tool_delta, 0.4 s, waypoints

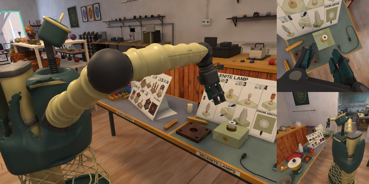R 341 355 807, 35 94 2, 8 -1 -100, 51. Base. Camera 593, -2 35 94, 100 7 0

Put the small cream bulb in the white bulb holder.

R500498500500500500500 B500500565
